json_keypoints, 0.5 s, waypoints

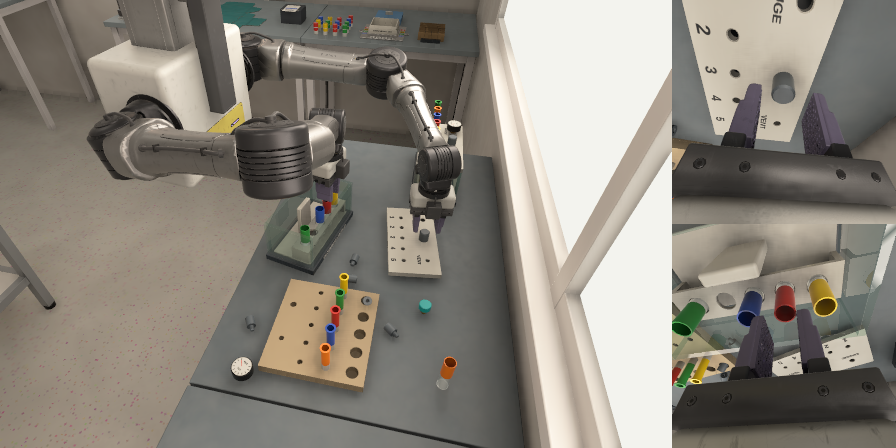R 360 -6 130, 0 0 -100, 10 100 0, 26. L 600 23 71, 0 1 -100, 97 26 0, 42. Base. Camera 636 -747 739, -24 70 -67, 94 33 1
{"right": {"points": [359.6, -5.7, 249.9, 357.6, -28.8, 129.8, 362.2, 17.3, 129.9]}, "left": {"points": [600.1, 22.8, 191.0, 630.3, 31.6, 71.1, 570.5, 15.4, 70.9]}, "base": [0.0, 0.0, 0.000]}

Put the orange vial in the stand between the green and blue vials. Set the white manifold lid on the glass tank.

{"right": {"points": [501.5, -138.6, 258.7, 489.6, -165.3, 138.7, 513.4, -112.0, 138.7]}, "left": {"points": [599.8, 22.6, 191.0, 630.0, 31.4, 71.2, 570.2, 15.2, 70.9]}, "base": [0.0, 0.2, 0.000]}
